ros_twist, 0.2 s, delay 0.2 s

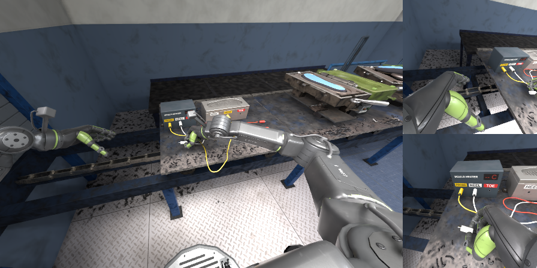R 532 -62 29, -2 62 -78, 98 -16 -15, 2, tips 18 34 106, 18 58 108, 6 45 63, -10 42 56, -22 41 51. L 546 226 102, -5 -67 -74, -100 -3 9, 96, tips 15 12 123, 21 -106 124, 4 -106 125, -13 -107 122, -28 -104 102. Base. Camera 101 -20 473, 72 -20 -67, -27 -96 0

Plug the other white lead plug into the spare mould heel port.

right_twist: {linear: {x: 0.032, y: -0.062, z: 0.022}, angular: {x: 0.07, y: 0.27, z: -0.96}}
right_gripper: {position: 0.000}
right_thumb: {thumb_x: 0.000, thumb_y: 0.000, thumb_z: 0.000}
right_index: {index_x: 0.000, index_y: 0.000, index_z: 0.000}
right_middle: {middle_x: 0.000, middle_y: 0.000, middle_z: 0.000}
right_ring: {ring_x: 0.000, ring_y: 0.000, ring_z: 0.000}
right_little: {little_x: 0.000, little_y: 0.000, little_z: 0.000}
left_twist: {linear: {x: 0.000, y: 0.000, z: 0.000}, angular: {x: 0.00, y: 0.00, z: 0.00}}
left_gripper: {position: 0.096}
left_thumb: {thumb_x: 0.000, thumb_y: 0.000, thumb_z: 0.000}
left_index: {index_x: 0.000, index_y: 0.000, index_z: 0.000}
left_middle: {middle_x: 0.000, middle_y: 0.000, middle_z: 0.000}
left_ring: {ring_x: 0.000, ring_y: 0.000, ring_z: 0.000}
left_little: {little_x: 0.000, little_y: 0.000, little_z: 0.000}
cmd_vel: {linear: {x: 0.000, y: 0.000}, angular: {z: 0.00}}
